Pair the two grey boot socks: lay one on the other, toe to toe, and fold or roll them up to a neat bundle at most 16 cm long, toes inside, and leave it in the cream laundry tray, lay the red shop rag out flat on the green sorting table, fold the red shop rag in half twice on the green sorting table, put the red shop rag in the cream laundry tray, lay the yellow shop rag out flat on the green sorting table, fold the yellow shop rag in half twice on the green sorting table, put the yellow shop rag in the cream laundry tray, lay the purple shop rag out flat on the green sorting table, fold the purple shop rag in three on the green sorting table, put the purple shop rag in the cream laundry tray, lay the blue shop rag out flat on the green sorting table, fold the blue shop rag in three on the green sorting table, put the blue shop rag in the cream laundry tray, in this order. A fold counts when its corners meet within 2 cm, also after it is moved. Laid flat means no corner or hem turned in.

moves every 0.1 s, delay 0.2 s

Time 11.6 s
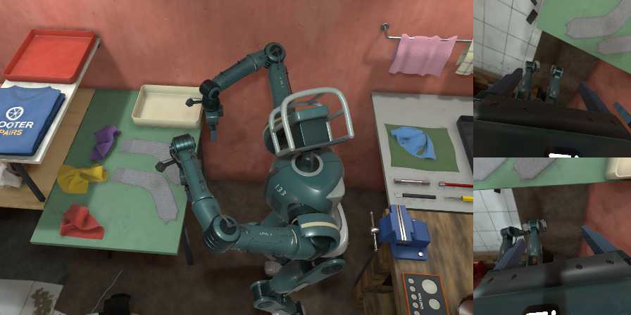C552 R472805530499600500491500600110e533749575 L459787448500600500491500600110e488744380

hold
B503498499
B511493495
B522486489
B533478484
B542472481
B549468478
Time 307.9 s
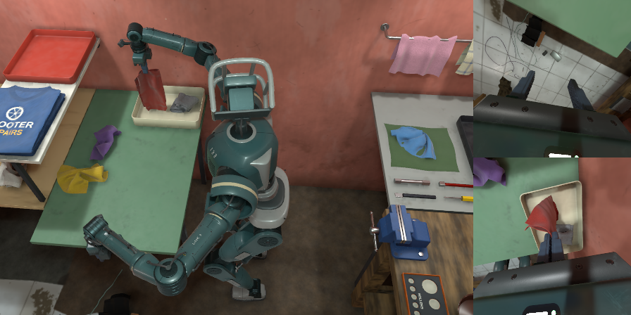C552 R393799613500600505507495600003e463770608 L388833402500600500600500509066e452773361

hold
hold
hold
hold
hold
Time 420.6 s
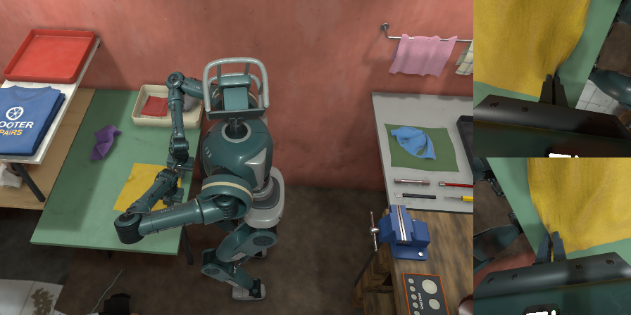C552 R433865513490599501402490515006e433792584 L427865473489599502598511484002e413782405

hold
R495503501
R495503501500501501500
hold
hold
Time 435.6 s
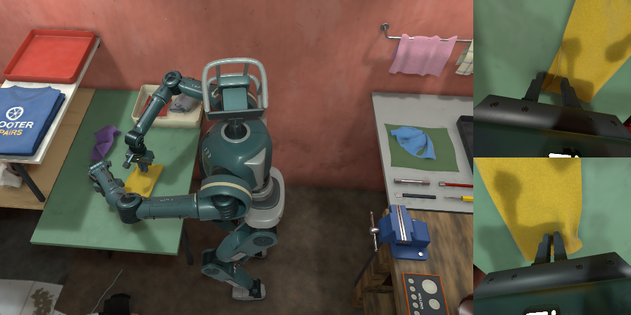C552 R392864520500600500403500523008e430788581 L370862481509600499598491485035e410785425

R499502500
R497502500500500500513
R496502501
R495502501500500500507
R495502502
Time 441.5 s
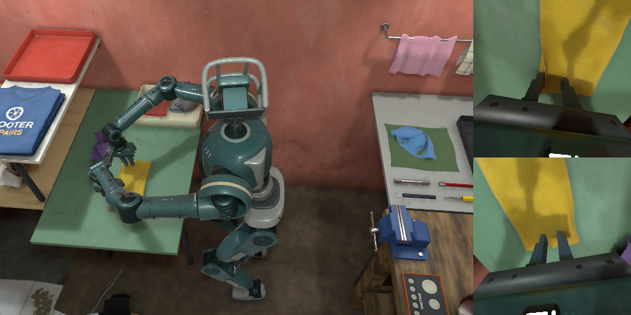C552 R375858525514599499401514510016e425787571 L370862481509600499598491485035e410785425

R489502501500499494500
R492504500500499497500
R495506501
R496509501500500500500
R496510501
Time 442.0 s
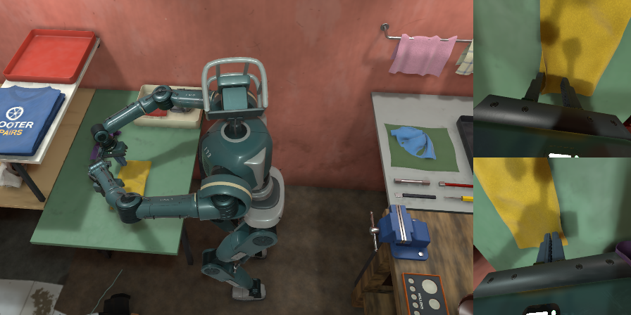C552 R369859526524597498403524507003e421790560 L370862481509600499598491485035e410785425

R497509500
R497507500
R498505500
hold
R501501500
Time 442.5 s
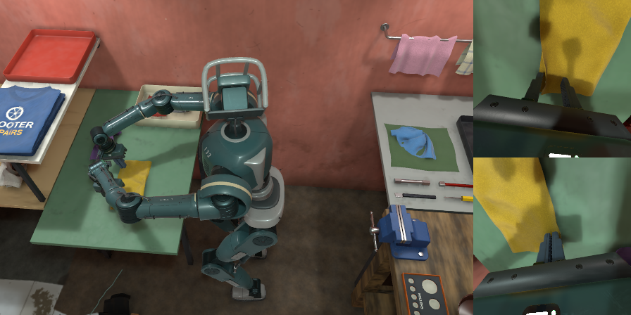C552 R367864527524597498403524507003e421793556 L370862481509600499598491485035e410785425

hold
R502501500
R503501500
R503501500
R504501500
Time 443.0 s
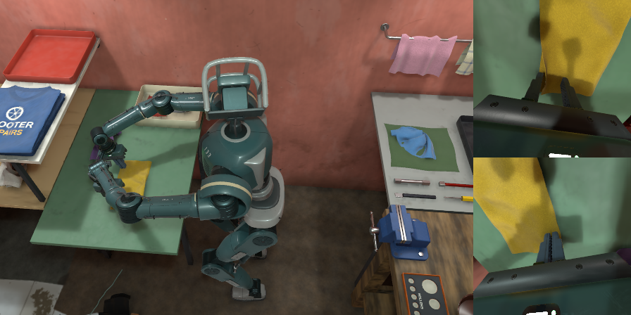C552 R368864527524597498403524507003e421793557 L370862481509600499598491485035e410785425

R505501500
R506501500
R506501500
R507501500
hold
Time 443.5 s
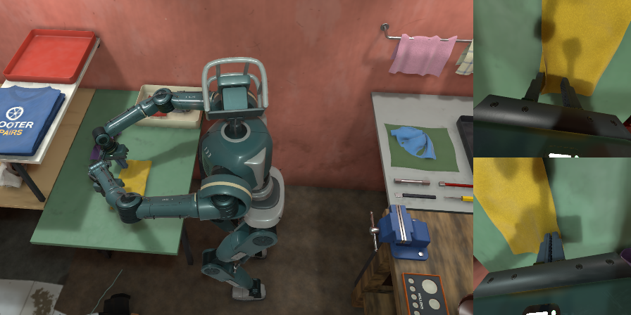C552 R370864527524597498403524507003e422792559 L370862481509600499598491485035e410785425

hold
hold
hold
R503502501501500506510
R505502500501500512519e508492527
R507501500501500511500e507491524
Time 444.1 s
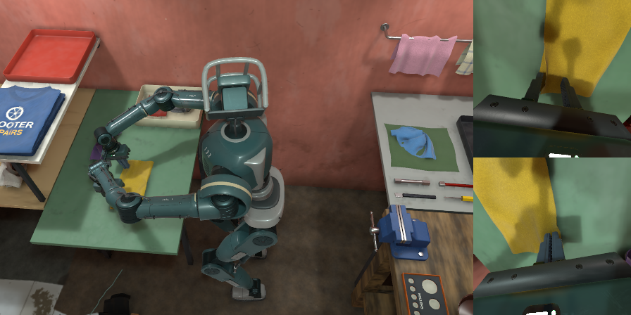C552 R371864527524597498403524507003e422792561 L370862481509600499598491485035e410785425

R506502500500500506518
R505502500500500504500
R505502500500500505510
R506502500500500504500
R505502500500500502510
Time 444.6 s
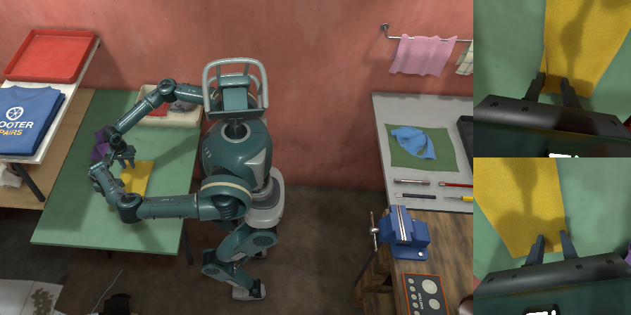C552 R374864526509600499401509507031e425789572 L370862481509600499598491485035e410785425

R506501500
R505501500500500500509
R506502500
R505502500500500501509
R506502500
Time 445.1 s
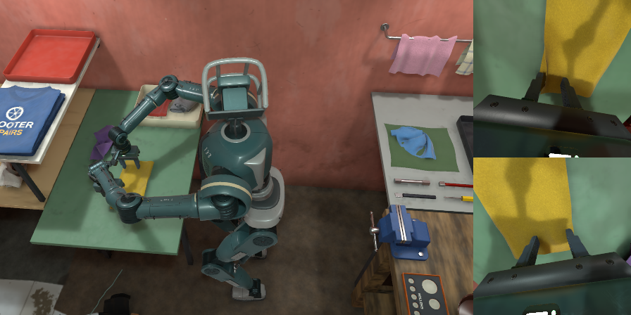C552 R377864526504600499400504507058e427788575 L370862481509600499598491485035e410785425

R505502500500500500510
R506501500
R506501500501500500510
R506501500
R505501500500500500509
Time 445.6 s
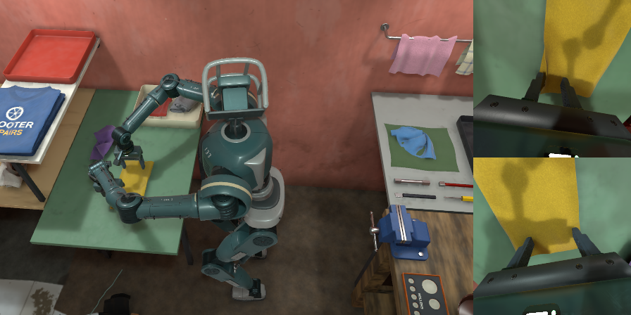C552 R379864526503600499400503507077e428788577 L370862481509600499598491485035e410785425

R506501500
R506501500500500500509
R506501500
R505501499
R503502500500500500500
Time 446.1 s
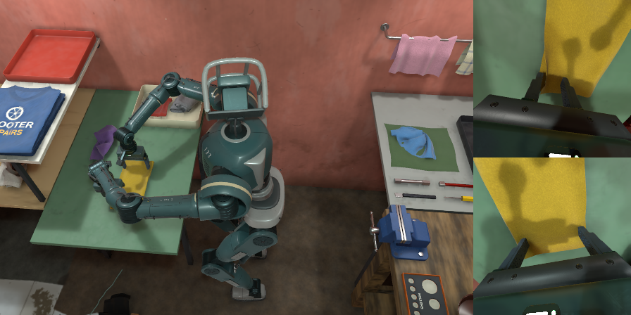C552 R382864526502600500400502507103e429788579 L370862481509600499598491485035e410785425

R501503500500500501500
R501503500500500502500
R501503500500500502500
R500503500
hold
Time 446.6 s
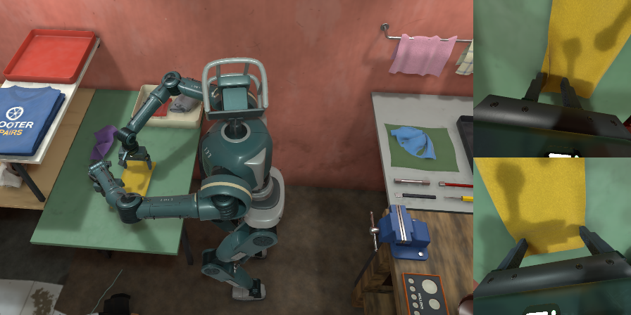C552 R384865526500600500400500507103e429788580 L370862481509600499598491485035e410785425

hold
L499502498500500505500
L498504497501500510500
L497504496502500511500
L497503497502500510500
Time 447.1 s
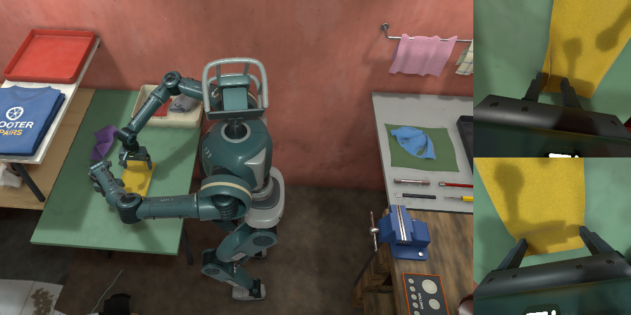C552 R384865526500600500400500507103e430788580 L370862481506600499599494485035e410785424

L495502498501500507500
L493501499
L489500500500500501500
L487500501
L485501501
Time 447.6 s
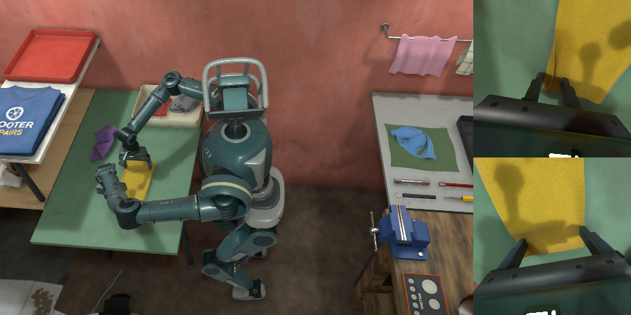C552 R384865526500600500400500507103e430788580 L368863479491600501598509485035e410783418

L485501501
L486501501
L487499500
L489497499500500498500
L492493497500500496500
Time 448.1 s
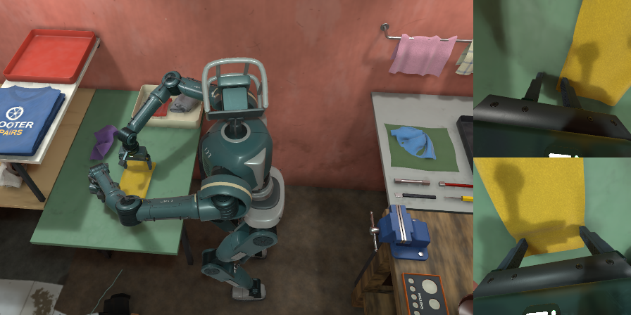C552 R384865526500600500400500507103e429788580 L361863479491600501598509485035e410786423

L494486494499500495500
L496479490499500495500e499489501
R500502500 L498479485502499496500e500485487
R500501500 L501483478504498497500e501489473
R500499500 L507486466506498498500e504491454
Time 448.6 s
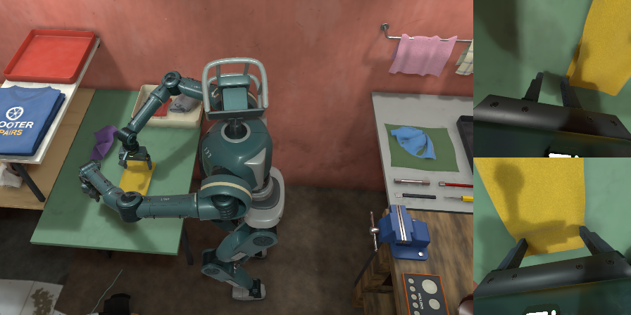C552 R384865526500600500400500507103e430788580 L357858477498600500599502484035e410784426

R500496500e500499500 L513486457508497499500e510491440
R500492500e500493501 L517488451508497499500e517492436
R500491500500500501497 L518490452508497499500e521496440
R500491500499501501500 L516493460508497498500e521498452
R500492501497501500488 L512494470508498498500
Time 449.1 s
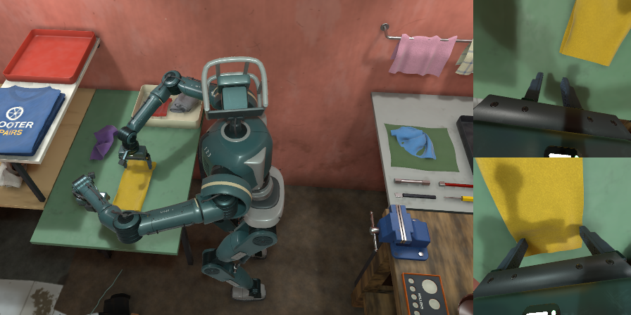C552 R384863526500600500400500507103e430786581 L362850458500599512599501489035e414779401

R499494502494501500500 L510497477507499499500
R498495503492501500489 L508497482506499499500
R499495505491502500500 L507498485506500499500
R499495508490502500489 L506498487506500499500
R499496509490502500500 L506498487506500499500
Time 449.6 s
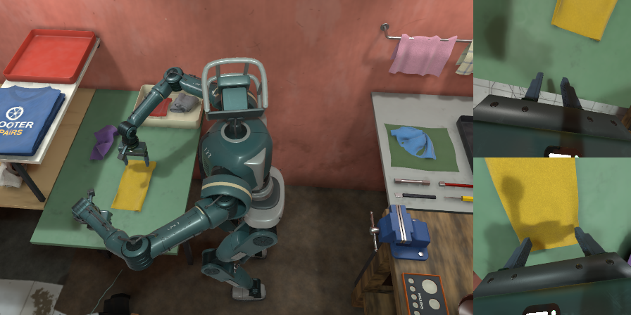C552 R383859526499600492400500509081e432785585 L368847442502597526600500493035e425779381

R498496511490502500488 L506497488506500500500
R497496513490502501500 L505498489506500500500
R497496515490501501488 L505499491505500499500
R497496516490501500500 L503499493505500499500
R497497517490502500488 L503499495506500499500
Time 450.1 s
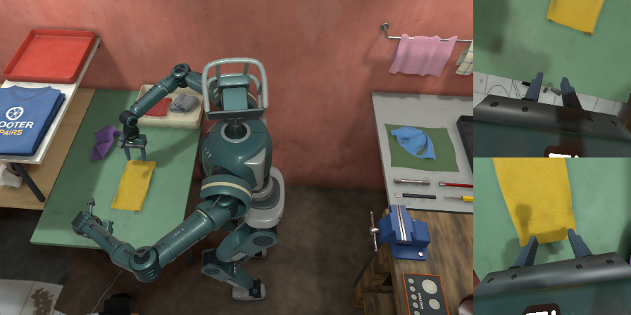C552 R382857532498597475401501513060e439788593 L372845436502593536600501493035e431781373

R497498518490502500500 L502500496506500500500
R496497517491502500500 L501500497506500500500
R497499511494501500500
hold
hold
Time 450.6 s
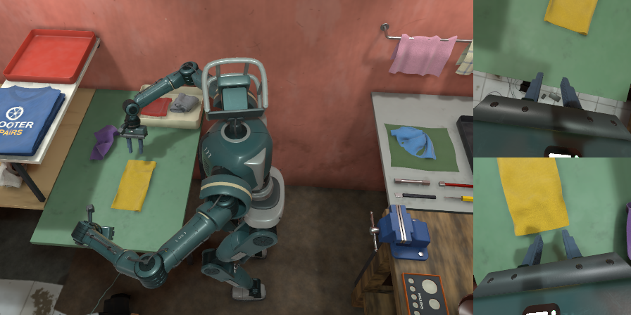C552 R381855541497591458401503515039e446791600 L373845433503589546600501493035e435783370

hold
R502500497502493501500
R504500494503486503500
R505500492504484504500e493496495
R505500492504484504500e493494495
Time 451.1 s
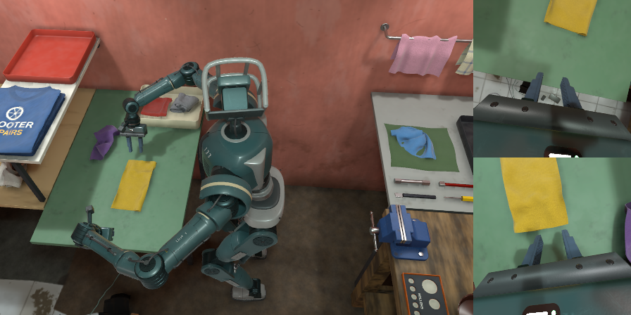C552 R381855541498590457400502509039e447791600 L373845433503588547600501493035e435783370

R505500494504483504500
R504500494503483504500
R504501494503484504500
R504501494504484504500
R504501495504483504500
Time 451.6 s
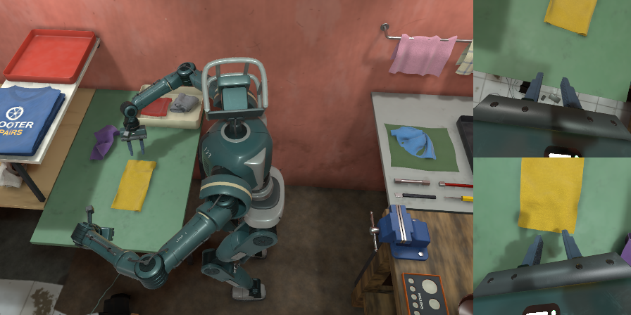C552 R383855537503593463403495478039e443790597 L373845433503588547600501493035e435783370

R504501494503483504500
R503501495503484504500
R503501496504484504500
R503501496504484504500
R503502495504484504500
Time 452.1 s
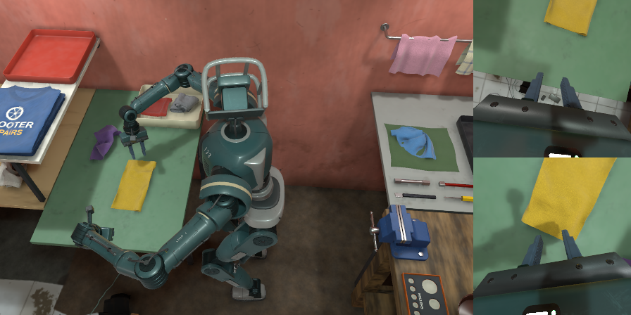C552 R385855535506596471414490450039e441789595 L373845433503588547600500493035e435783370

R503502496503484504500e494496495
R502502497503483504500
R502501497503483504500
R502501497504484504500
R502502497504484504500
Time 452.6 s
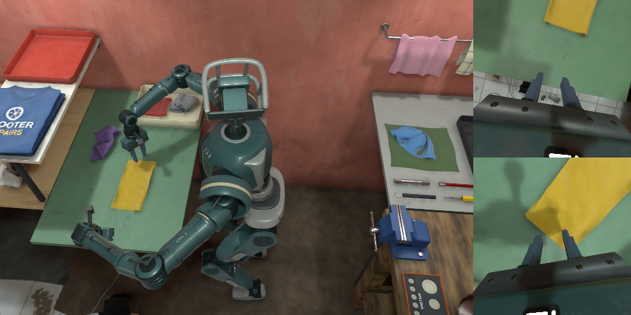C552 R387856533506598480435489425039e438788593 L373845433503588547600500493035e435784369

R501502498503484504500
R501502498503484504500
R501503498504483504500
R501503498504483504500
R501503499503484504500
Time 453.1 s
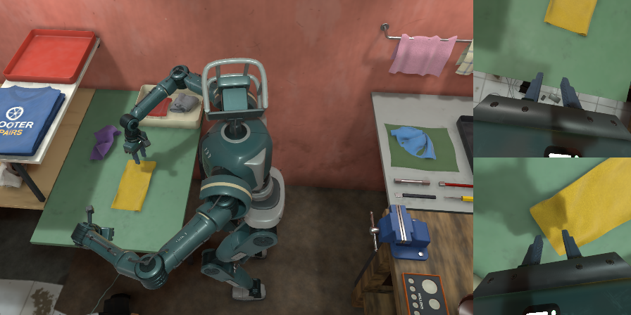C552 R388857531504599488461490409039e437788591 L373845433503588547600501493035e435784369

R501503500503485504500
R500504500503487503500e498495498
R500506500502492502500e498497498
R500509500
R500511500
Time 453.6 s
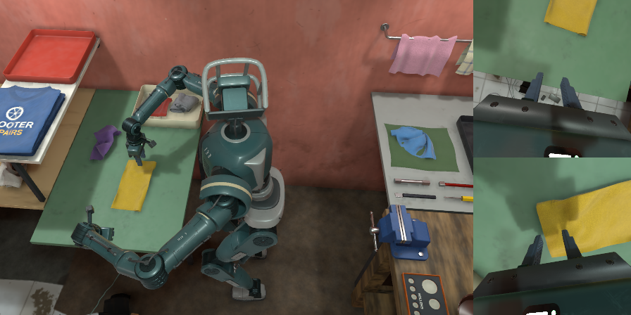C552 R388859531500600494487494401039e435787589 L373845433503588547600501493035e435784369

R500511500
R500510500500500500500
R500508500
hold
R500503500
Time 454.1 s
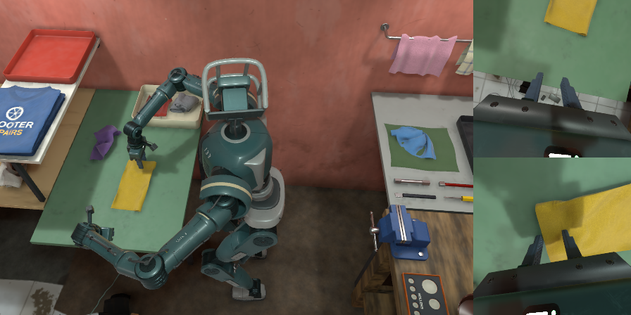C552 R388865531499600495488494401039e435789588 L373845433503588547600500493035e435784369

hold
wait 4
R500503499499500500495
R500503498
R500503496498500500494
R500503495
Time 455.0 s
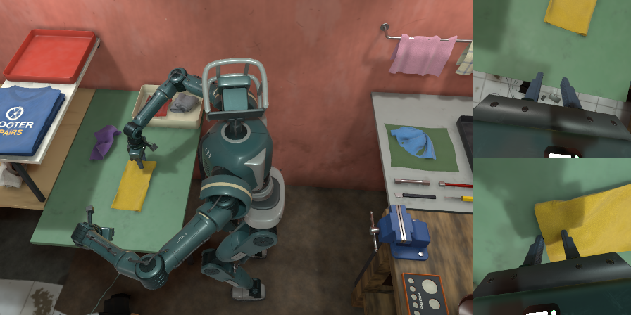C552 R388865531499600495488495401034e435790588 L373845433503588547600501493035e435784369

R500503495498500500494
R500503494497499500500
R500503495497500500495
R500503494497500500500
R500503494497500500495
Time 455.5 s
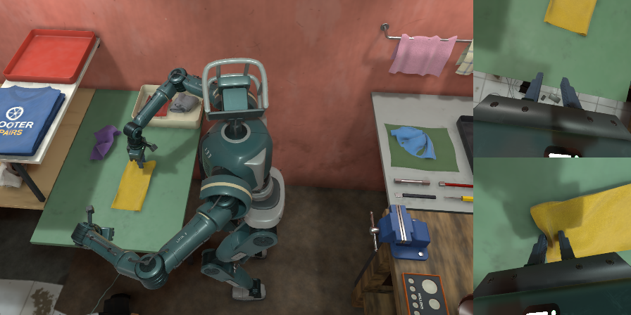C552 R388865530499600493489493401021e435790588 L373845433503588547600501493035e435784370

R500503494496499500500
R500503494496499500494
R500503493495500500500
R500503493495500500497
R500503494
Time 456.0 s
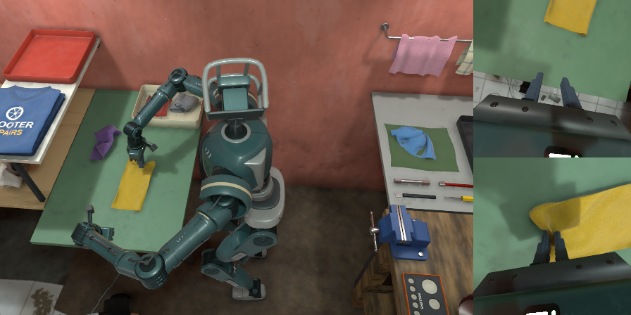C552 R387865528498599489489489401011e435791589 L373845433503588546600501493035e435784370

R501503495497500500500
hold
hold
hold
hold
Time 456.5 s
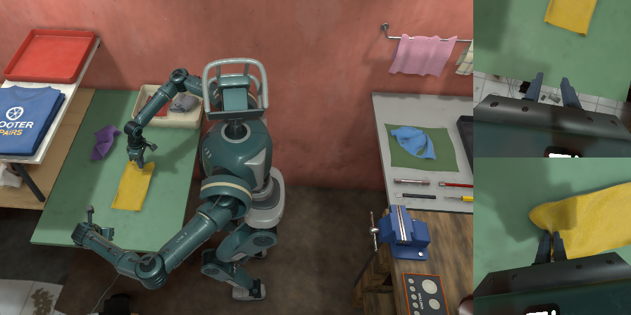C552 R387865527498599485488485402007e436791589 L373845433503588547600501493035e435784369

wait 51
R500490492502499500500
R499478488504499499500
R497470487506500500500
R498471487506501499495
R497473483506500499500
R496475480506500499500e484484476
R495477477507500499500e483483473
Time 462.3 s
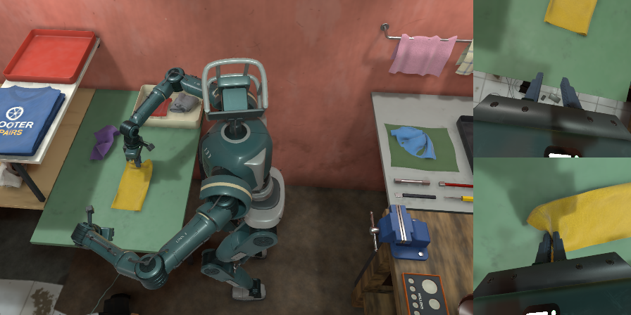C552 R387854522499600493489493401006e432786584 L373845433503588547600500493035e435784369

R495480476507500499500e483485468
R495487473507500499500
R494491471507500499500
R494496470507500499500
R494499469507500499500
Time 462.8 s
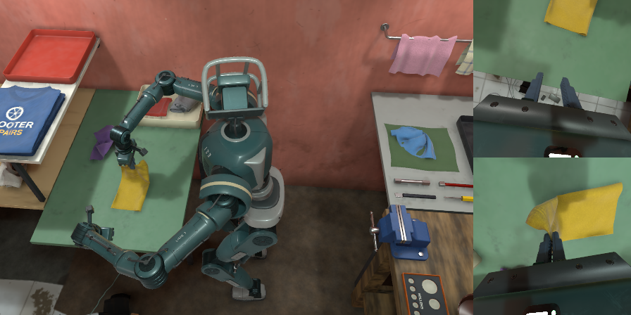C552 R384843509501600505489505401004e424779569 L373845433503588547600501493035e435783370

R494505469507500499500
R494511470507500499500
R494516472506500499500
R495519475506500499500
R496523479506500499500
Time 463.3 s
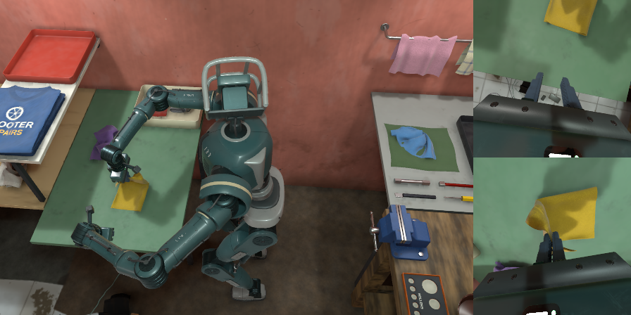C552 R381844493503598518489518402004e419780546 L373845433503588546600500493035e435783370

R496523482506500499500
R497522486506500500500
R498519489505500500500
R498517493504499500500
R499514496504499499500
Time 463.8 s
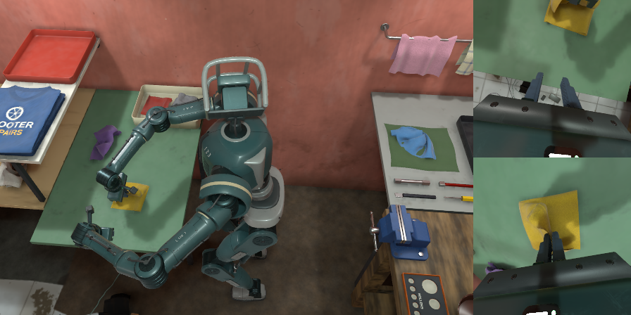C552 R379855482506596529489529405004e420787525 L373845433503588546600501493035e435783370

R500508498
hold
hold
R498501499501500502500
R496501498500500503510
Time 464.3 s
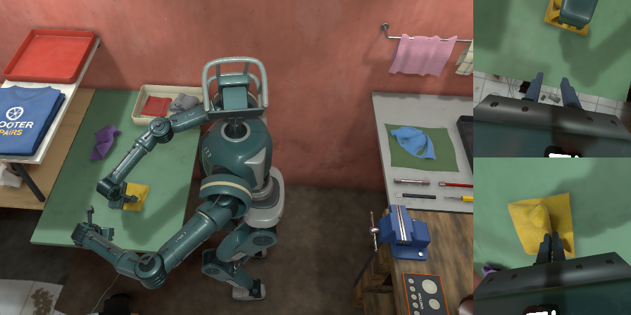C552 R379861480506594533490534406004e423792517 L373845433503588547600501493035e435783370

R497500496497500502507
R498498495494500501510
R500498494492500501500e494494513
R500498493491500501517
R499499494492500501500
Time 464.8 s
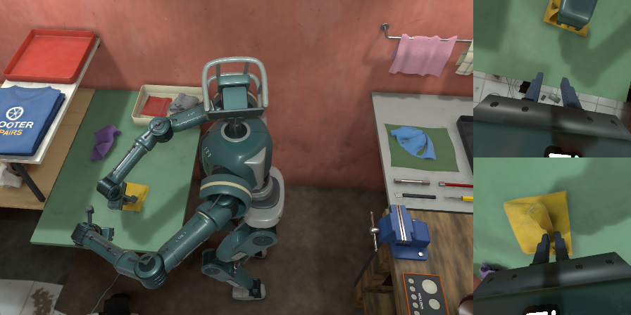C552 R378861479503595530489530405016e423791518 L373845433503588547600500493035e435783370

R499500493492500501514
R500501493492500501500
R500500494492500501500
R500500497495500500500
hold
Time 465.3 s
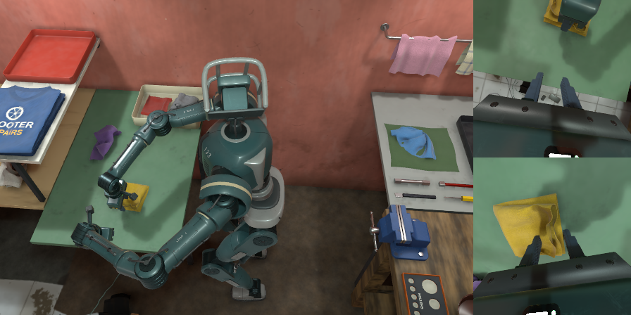C552 R378861475501599515489515402044e421790525 L373845433503588547600501493035e435783370

hold
R500503501495500501500
R500504502490500501500
R500504503488500501500
R500503500489500501493
